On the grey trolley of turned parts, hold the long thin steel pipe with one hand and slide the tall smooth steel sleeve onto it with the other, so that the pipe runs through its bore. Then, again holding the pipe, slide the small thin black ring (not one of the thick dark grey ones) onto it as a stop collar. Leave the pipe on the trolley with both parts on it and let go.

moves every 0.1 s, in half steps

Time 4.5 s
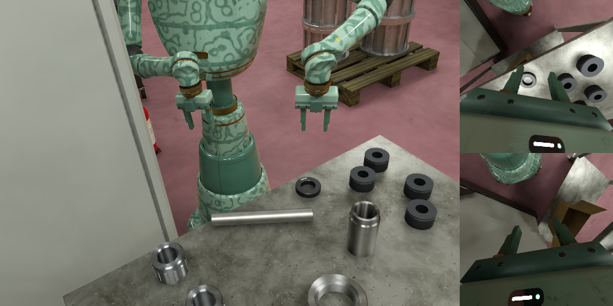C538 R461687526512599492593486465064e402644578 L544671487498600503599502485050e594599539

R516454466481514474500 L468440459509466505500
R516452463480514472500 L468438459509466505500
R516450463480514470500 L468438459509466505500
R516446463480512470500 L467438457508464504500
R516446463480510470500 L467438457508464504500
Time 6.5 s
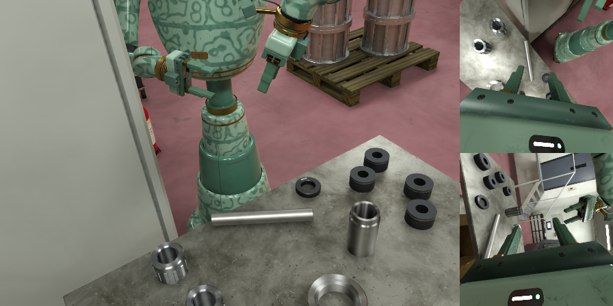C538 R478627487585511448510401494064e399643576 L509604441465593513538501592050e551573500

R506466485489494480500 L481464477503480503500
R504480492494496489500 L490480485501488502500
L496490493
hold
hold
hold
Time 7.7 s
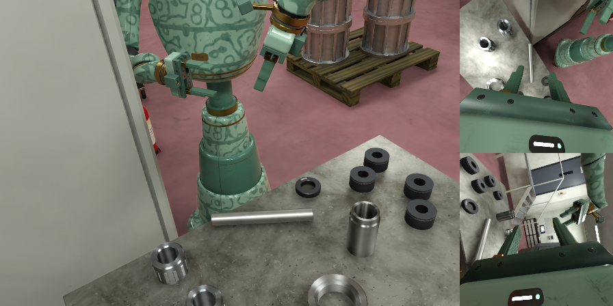C538 R479624484587501451500400499064e399644573 L507600437463592511528500596050e545572498

R498532501e488532495 L500534500e503534497
R500540500e488538495 L501540502e506542498
R501548502e489542496 L500546503e506548498
R501554502e492544499 L498554501e509550498
R500550500e492542499 L500550500e507548496
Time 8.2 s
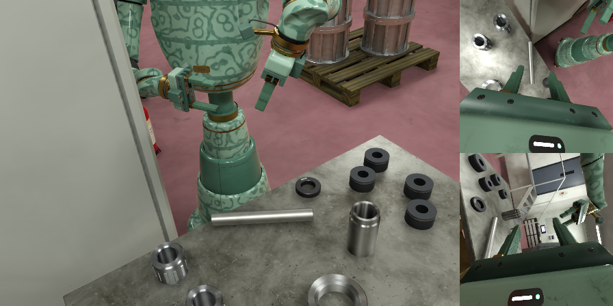C538 R479637485587501451500400499064e396655573 L506614437463592511528500596050e547584498

R500542500e492540496 L501542502e506544498
R498540501e492540496 L500540503e506540498
R498542501e493542498 L498542501e505542496
R500540500e495542497 L500542500e505542496
R500538500e493540495 L500538500e505540496
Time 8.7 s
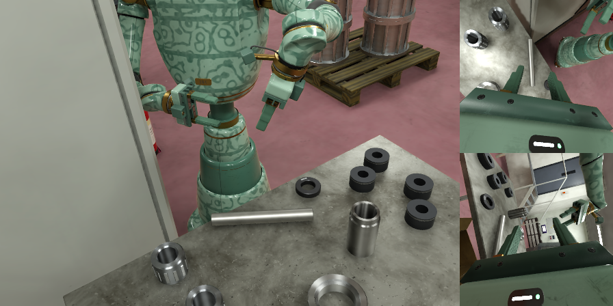C538 R478649484587501451500400499064e395666572 L506626437463592511528500596050e549596497

R501540502e492540496 L501540502e507542496
R501538502e492540496 L500538503e507540496
R501538502e493542495 L500538503e506540495
R498542501e492542496 L500540500501500502500e506542495
R498542501e492542496 L500542500e506542495
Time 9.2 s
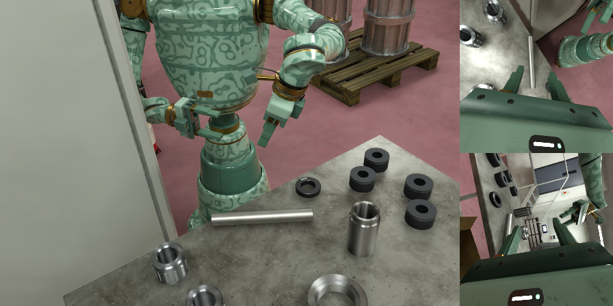C538 R478660484587501451500400499064e393677570 L506637437463592511528500596050e551607496

R500540500e493542495 L500542500e509542495
R500540500e493542495 L500540503e509542495
R500538500e493540495 L500536503e509540495
R501536502e492540494 L501536502e509538495
R501538502e492542494 L500540500e509540495
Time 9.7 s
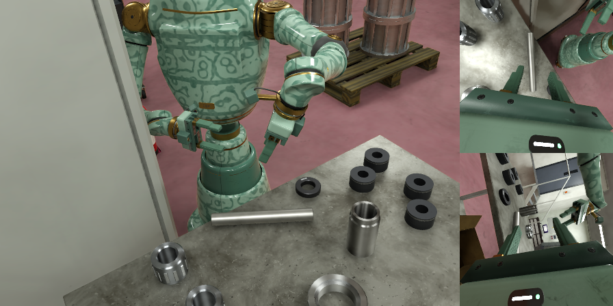C538 R478671484587501451500400499064e391688569 L506648436462592511528500596050e554619495

R498542501e492544496 L498542501e508542494
R498542501e492542496 L501540502502500499500e509542495
R500540500e492542494 L501538502e509540495
R500540500e492542494 L498540501e512540495
R501538502e492542494 L500538503e512540495
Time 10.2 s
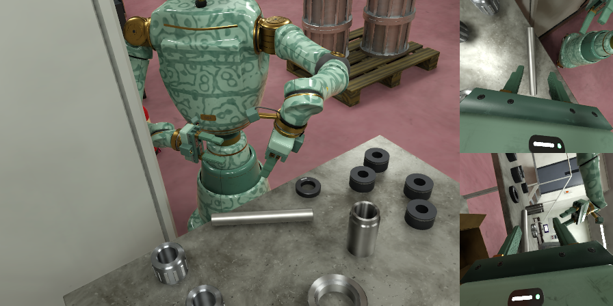C538 R478683484587501451500400499064e389700567 L506660436463592512528499596050e556630493

R501536502e492542494 L501538502e512540495
R496538498e491542492 L497538500e512538495
R494498499 L493498498e500496500
Le491510495
hold
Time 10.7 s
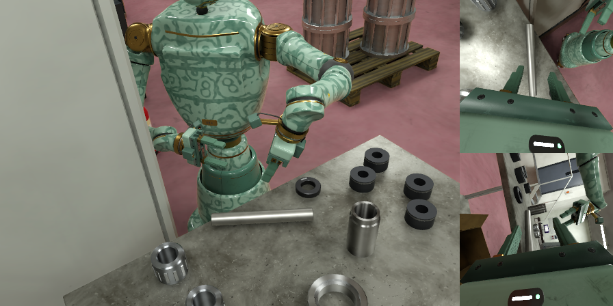C538 R479686485587501451501400499064e388704567 L507663437463592512528499596050e558634493

R495500497
R495500497
R497500500
Re509506505
Re515510509
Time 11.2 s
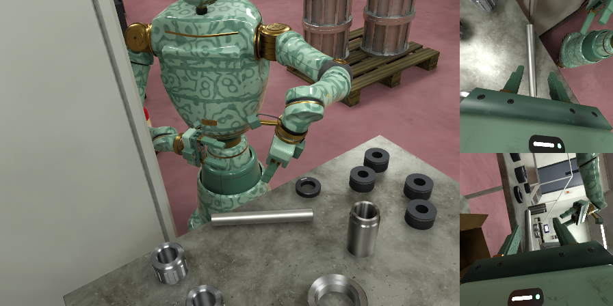C538 R479687485587501451500400499064e389705567 L507663437463592512528499596050e557634493

Re516508507
R501498502
L501500502
hold
hold
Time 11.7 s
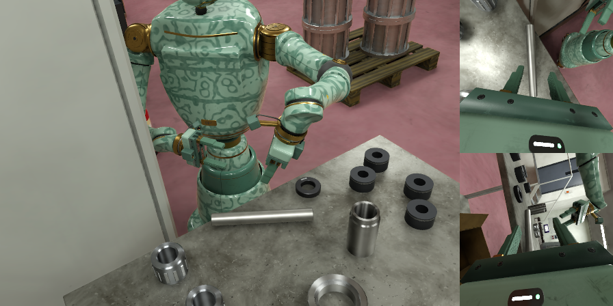C538 R479687484587501451500400499064e391706568 L506663437463592512528499596050e557634493

hold
Re516508507
Re538518518
Re550520523
Re540514517 L501498502
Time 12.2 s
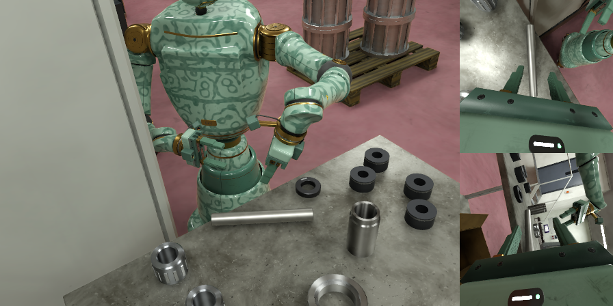C538 R479687484587501451500400499064e397709571 L506663436463592512528499596050e557634493

hold
hold
hold
R501504502e488502495 L500506500
R501518502e464508485 L500520500e504510499
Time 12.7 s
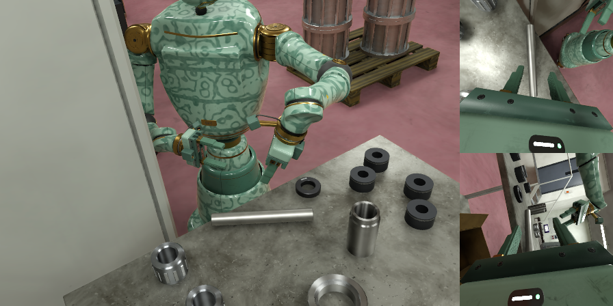C538 R479687484587501451500400499064e399710572 L506663437463592512528499596050e557634493

R499536498e453518477 L499538498e510522497
R499548498e453526477 L499548498502500499500e512534495
R500548500e459528479 L498548501e512538495
R498542501e464528478 L500540503e515534496
R500530503e468530477 L501528504e513530497
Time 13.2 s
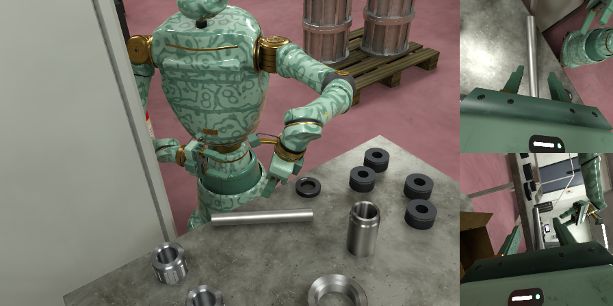C538 R479698484587501451501400499064e388716567 L507674437463592512528499596050e561641492

R498498501 L494504499e496506498
Le488520492
L498518494
hold
hold
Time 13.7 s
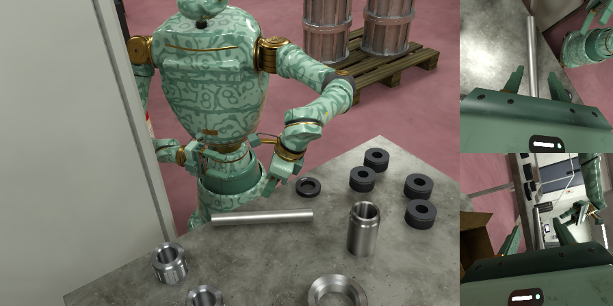C538 R479698484587501451500400499064e388716567 L506675436463592512528498596050e560642492

L498500501
R500500500e520508512 L500502500
Re542518523
Re549520525
hold
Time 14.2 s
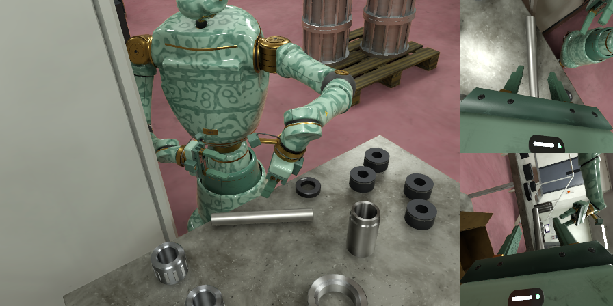C538 R479698484587501451500400499064e396719570 L506675436463592512528498596050e560642492

hold
hold
hold
L500514503499494498500
L500532503499486496500
